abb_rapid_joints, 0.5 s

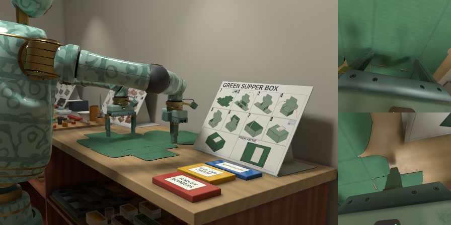R joints 89 27 -88 71 113 -100 77, 596 -175 40, -1 1 -100, -4 -100 -1, 0. L joints 89 23 -92 92 111 -102 9, 505 79 42, 0 0 -100, -100 3 0, 110. Torso joints 267. Base. Camera -249 -1223 327, 61 78 -13, 79 -62 0
T_ROB_R: MoveAbsJ [88.9,26.6,-88.2,70.6,112.7,-100.2,77.3], vmax, fine, tool0;
T_ROB_R: g_MoveTo 0.0;
T_ROB_L: MoveAbsJ [89.1,22.9,-91.7,91.9,110.7,-101.8,9.3], vmax, fine, tool0;
T_ROB_L: g_MoveTo 110.0;
Set_torso [267.1];
Set_base [0.0,0.0,0.0];

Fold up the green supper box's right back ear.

T_ROB_R: MoveAbsJ [85.4,24.7,-88.0,66.4,108.6,-96.2,73.5], vmax, fine, tool0;
T_ROB_R: g_MoveTo 0.3;
T_ROB_L: MoveAbsJ [84.5,21.8,-92.0,88.6,105.0,-98.3,6.2], vmax, fine, tool0;
Set_base [0.1,-0.2,0.0];
